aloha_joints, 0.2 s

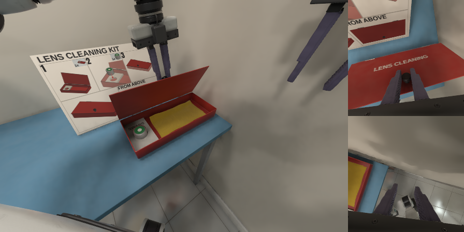R joints 142 34 -108 86 -58 106 -99, 438 -209 273, 11 -11 -99, -53 -85 3, 46. L joints 126 26 -109 72 122 -90 86, 537 145 191, 9 -11 -99, 68 -72 14, 24. Torso joints 205. Base. Camera 151 19 379, 71 16 -68, 22 -97 0
[2.199, 0.459, -1.898, 1.257, 2.128, -1.577, 1.497, 0.19, 2.471, 0.585, -1.878, 1.508, -1.007, 1.853, -1.728, 0.36, 0.205, 0.000, 0.000, 0.000]

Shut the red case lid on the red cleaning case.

[2.198, 0.441, -1.892, 1.383, 2.141, -1.531, 1.580, 0.14, 2.472, 0.588, -1.878, 1.509, -1.007, 1.853, -1.727, 0.36, 0.204, 0.000, 0.000, 0.000]
